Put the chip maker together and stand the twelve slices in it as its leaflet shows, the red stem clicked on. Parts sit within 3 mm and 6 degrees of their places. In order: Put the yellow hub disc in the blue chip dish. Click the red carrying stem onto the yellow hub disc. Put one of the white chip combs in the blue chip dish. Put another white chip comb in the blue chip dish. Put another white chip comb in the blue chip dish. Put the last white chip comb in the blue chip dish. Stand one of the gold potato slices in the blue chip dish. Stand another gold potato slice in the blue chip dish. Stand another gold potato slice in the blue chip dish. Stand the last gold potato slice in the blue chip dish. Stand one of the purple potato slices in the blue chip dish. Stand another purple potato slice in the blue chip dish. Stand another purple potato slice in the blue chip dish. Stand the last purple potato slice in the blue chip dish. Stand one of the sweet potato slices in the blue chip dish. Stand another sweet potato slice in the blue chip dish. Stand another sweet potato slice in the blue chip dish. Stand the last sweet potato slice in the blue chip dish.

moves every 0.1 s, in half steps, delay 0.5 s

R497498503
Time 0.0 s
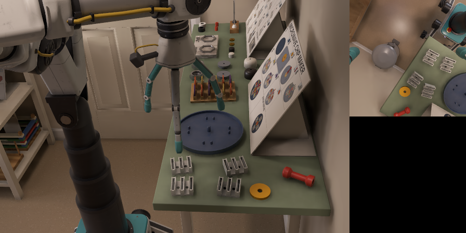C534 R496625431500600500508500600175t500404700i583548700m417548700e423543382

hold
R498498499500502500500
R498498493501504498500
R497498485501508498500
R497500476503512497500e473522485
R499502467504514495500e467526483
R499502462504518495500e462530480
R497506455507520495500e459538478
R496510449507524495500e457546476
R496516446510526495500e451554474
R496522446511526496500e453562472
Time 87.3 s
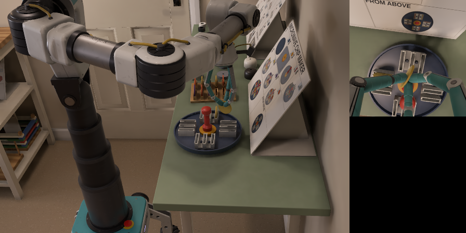C534 R526673518500600500453500412002t500493700i505505699m494505699e486597440

R498514499500488500500
hold
hold
hold
hold
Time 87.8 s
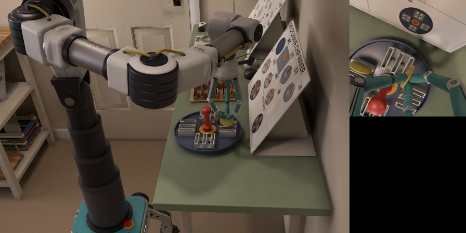C534 R526680510500600500481500402002t500493700i505505699m494505699e482599434

R499502504501498498500
R499506507504496498500
R499508507m502494499
R499506504
R499504502
R499506502
R497510503
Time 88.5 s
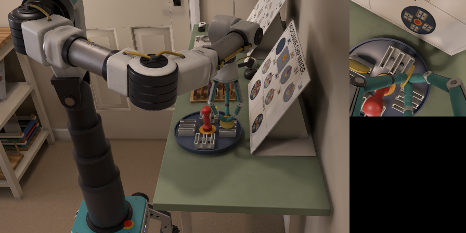C534 R526681510500600500484500401002t500493700i505505699m494505699e482600434

R497516503
R497524503
R499528502
R499522502
R499512502
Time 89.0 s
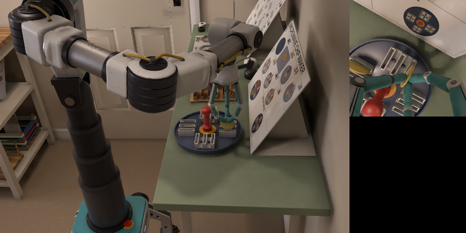C534 R527683511500600502486502401002t500493700i505505699m493505699e481601433

hold
hold
Rt500507498i497495499m502496499
Rt500502499i499498499m501498499
Rt500499500i501500500m499500500
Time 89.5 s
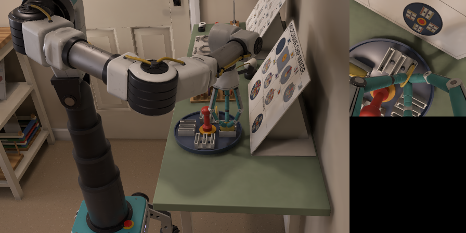C534 R527688511500600502486502401002t500493700i505505699m493505699e481603434

Rt500499500i501501500m499501500
Rt500499500i502501500m498501500
Rt500498500i503501500m497501500
Rt500495499i505502500m495502500
Ri504501500
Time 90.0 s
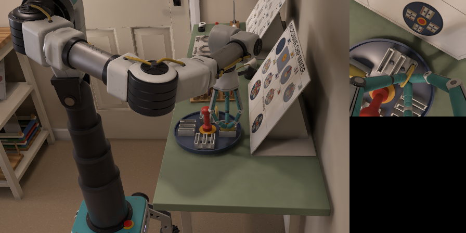C534 R527688511500600502486502401003t500492700i505505700m493505699e481604434

Rt500498500m499500500
hold
R497494503t500501500i501499500
R497476503500504500500
R499452504500510500500t500499500i501500500m499500500
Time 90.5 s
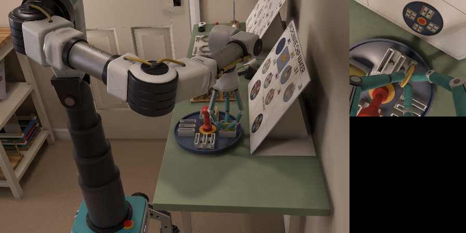C534 R527688511500600502486502401013t500487700i510507700m489507699e481604434

R498436511497522500500t500499500
R498430524494534500500
R495446551494542500500
R496462575494548500500
R496482594494550500500e548490576
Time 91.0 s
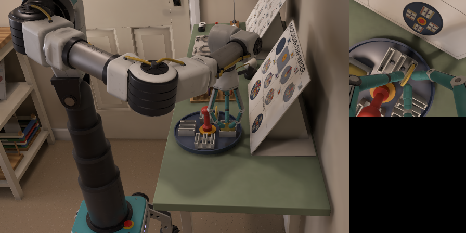C534 R526687511500600502485502401014t500486700i512507700m488507699e481603434

R494492605494552500500
R494500611494552498500
R493502615494552498500
R495506617494550498500
R495506617494550498500
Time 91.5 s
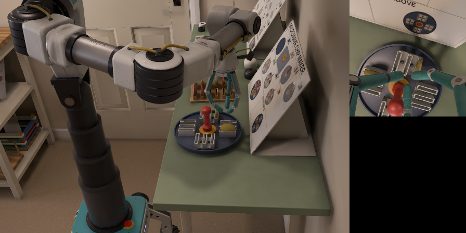C534 R526677518500600499462500408016t500485700i512507700m488507699e485599439

R493506615494552498500
R493504615495552496500
R493504615495552496500
R493504615495550496500
R495506617494550495500
